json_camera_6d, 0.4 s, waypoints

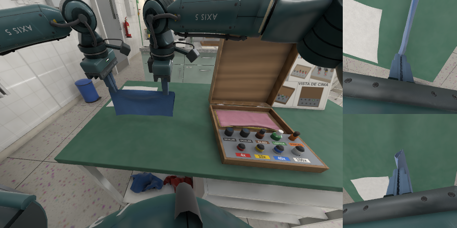R -20 -84 413, 2 65 76, -8 75 -65, 2. L -216 -95 426, 0 65 76, -9 76 -65, 2. Base. Head 6 40. Camera 1182, 0 -76 -64
{"right": {"position": [-0.020, -0.084, 0.413], "rotation": [0.997, 0.045, -0.064, -0.076, 0.754, -0.652], "gripper": 0.002}, "left": {"position": [-0.216, -0.095, 0.426], "rotation": [0.996, 0.067, -0.062, -0.092, 0.757, -0.647], "gripper": 0.002}, "base": [0.000, 0.000, 0.000], "head": [0.098, 0.700]}

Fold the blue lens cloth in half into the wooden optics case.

{"right": {"position": [-0.020, -0.084, 0.413], "rotation": [0.997, 0.045, -0.064, -0.076, 0.755, -0.652], "gripper": 0.000}, "left": {"position": [-0.217, -0.095, 0.426], "rotation": [0.996, 0.067, -0.062, -0.091, 0.757, -0.647], "gripper": 0.000}, "base": [0.003, -0.064, 0.000], "head": [0.099, 0.700]}
